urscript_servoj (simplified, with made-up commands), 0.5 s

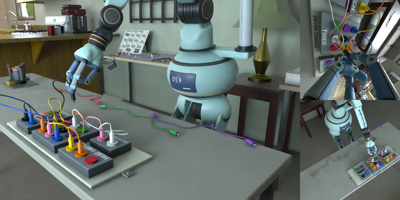R joints -2 34 111 34 -9 -20, 585 -4 869, 56 -7 -82, 80 -22 56, 15, tips 0 28 103, 9 3 144, -9 3 144. Torso joints 271. Base. Camera 977 730 1068, -67 -68 -28, -71 70 -1
servoj([-0.0274, 0.5980, 1.9313, 0.5934, -0.1556, -0.3413])
rq_move(228)
set_thumb([0.000, 0.028, 0.103])
set_index([0.009, 0.003, 0.144])
set_middle([-0.009, 0.003, 0.144])
set_torso([0.271])
set_base([0.000, 0.000, 0.0000])

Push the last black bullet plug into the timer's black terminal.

servoj([-0.0773, 0.8138, 1.7990, 0.6504, -0.3803, -0.3191])
rq_move(235)
set_thumb([0.000, 0.028, 0.102])
set_index([-0.006, 0.002, 0.136])
set_middle([0.006, 0.001, 0.137])
set_base([0.000, 0.000, -0.0001])
